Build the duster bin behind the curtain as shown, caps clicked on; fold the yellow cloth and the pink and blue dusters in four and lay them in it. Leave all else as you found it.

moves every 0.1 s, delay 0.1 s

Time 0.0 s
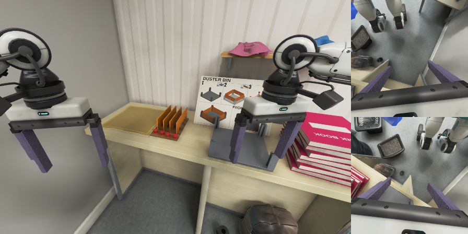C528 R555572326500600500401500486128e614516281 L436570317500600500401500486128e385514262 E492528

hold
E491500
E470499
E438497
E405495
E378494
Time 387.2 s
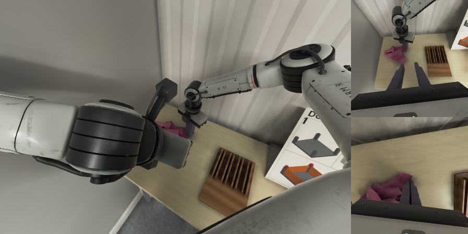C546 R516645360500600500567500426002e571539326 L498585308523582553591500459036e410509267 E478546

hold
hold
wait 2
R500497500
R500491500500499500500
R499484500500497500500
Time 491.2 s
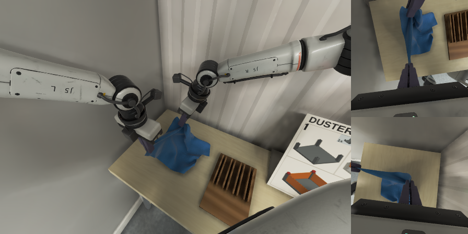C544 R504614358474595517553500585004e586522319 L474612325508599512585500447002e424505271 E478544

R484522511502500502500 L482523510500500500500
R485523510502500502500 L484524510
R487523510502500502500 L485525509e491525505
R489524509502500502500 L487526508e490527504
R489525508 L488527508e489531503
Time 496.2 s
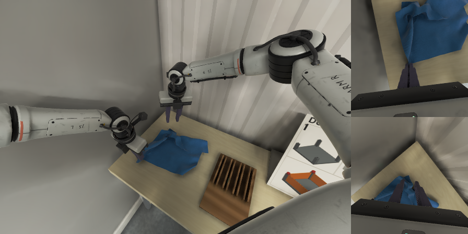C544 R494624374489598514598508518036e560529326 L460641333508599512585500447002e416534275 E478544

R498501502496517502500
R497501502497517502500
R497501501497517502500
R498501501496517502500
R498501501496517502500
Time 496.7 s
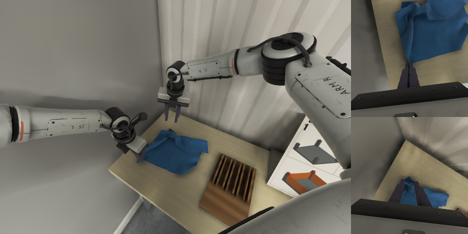C544 R493625375490599510598512484036e557531327 L460641333508599512585500447002e416534275 E478544

R498501502497516502500
R497501502497514502500
R498501502498512501500
R499501501498509501500
R499500500499506501500
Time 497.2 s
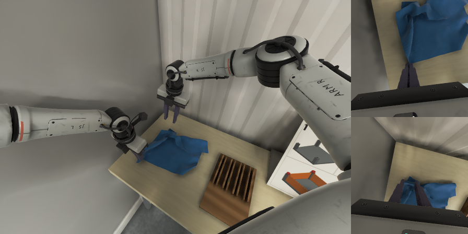C544 R492625376489599508590513458036e554532327 L460641333508599512585500447002e416534275 E478544

R500500500499503500500
R500500500500501500500
hold
hold
R500500500500497500493
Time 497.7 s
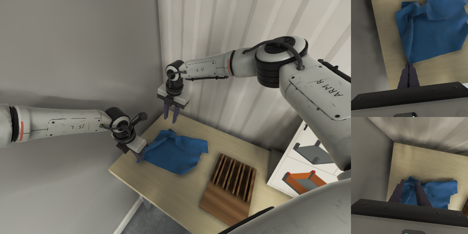C544 R491625376488599507588514454036e554532327 L460641333508599512585500447002e416534275 E478544

R500501500500495499500
R501503500500492499500
R501504500500489499500
R501504500500486499500
R500504500500484498500
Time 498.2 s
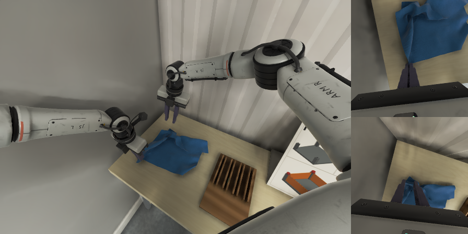C544 R492627376489599505594512467029e553534327 L460641333508599512585500447002e416534275 E478544

R501505500500483498500
R501505499499483498500
R501505500500483498500
R501505500500483498500
R501505500500483498500
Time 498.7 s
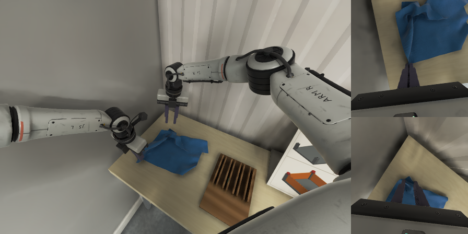C544 R492629376492600502600508499029e551537327 L460641333508599512585500447002e416534275 E478544

R501505500500483499500
R501505500500482499500
R501505500500483498500
R501505500500483498500
R502505500500483498500
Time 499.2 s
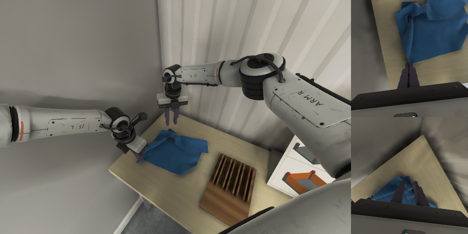C544 R493632376495600499595505531029e548540326 L460641333508599512585500447002e416534275 E478544

R502507500500483498500
R501509500500483498500
R501512501501483498500
R501514500502483498500
R500514499501485499500
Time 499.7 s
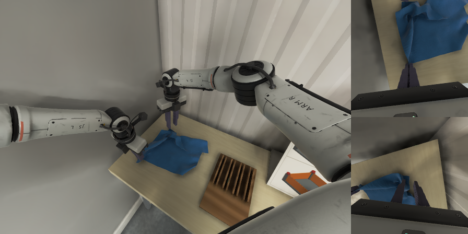C544 R494637376499600499580502560029e544544326 L460641333508599512585500447002e416534275 E478544

R499512499501488499500
R498510497501493499500
R497509495
hold
hold
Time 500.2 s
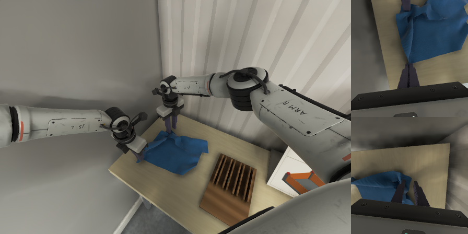C544 R493643374500600500570500572029e542548325 L460641333508599512585500447002e416534275 E478544

R500500500
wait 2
R500501500
R500502500
R500504499
R500505499
R500506500
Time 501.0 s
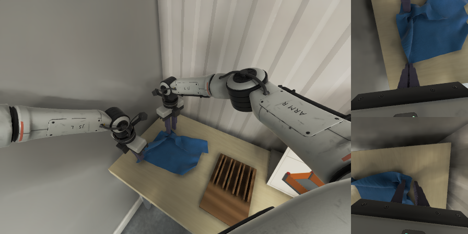C544 R493644374500600500570500571029e542548325 L460641333508599512585500447002e416534275 E478544

R499506500
R499505499
R500505499500499501500
R500506500
R500500500500500500500
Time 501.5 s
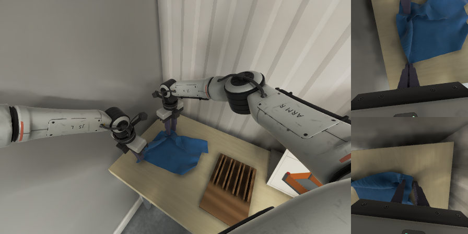C544 R493646374500600500570500572028e541550324 L460641333508599512585500447002e416534276 E478544

hold
hold
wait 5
R500501500
hold
hold
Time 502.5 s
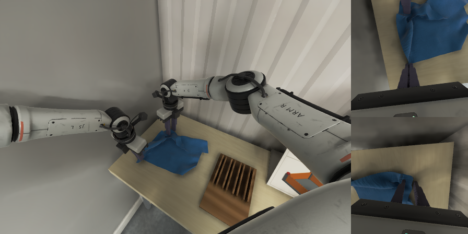C544 R492646374500600500570500572029e542550324 L460641333508599512585500447002e416534275 E478544

hold
hold
R500501500500500500497
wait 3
R500501500500500500497
hold
R501502500500500500497
hold
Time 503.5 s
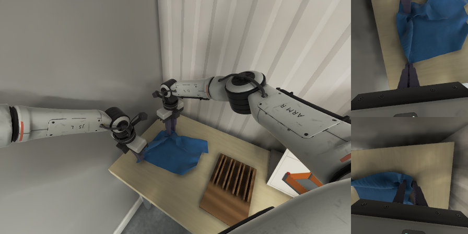C544 R492646374499600500570501572023e542550324 L460641333508599512585500447002e416534275 E478544

R500501501500500499497
hold
R500502500500500500497
hold
R501502501501500500497
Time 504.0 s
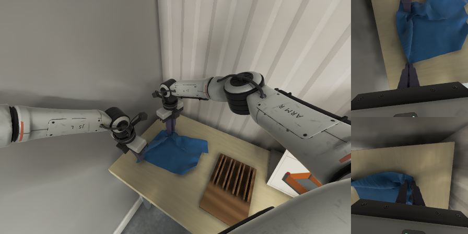C544 R492646374500600499570501572014e541550324 L460641333508599512585500447002e416534275 E478544

hold
R501501501500500500497
R501502501
R500502500500500500497
R500502500
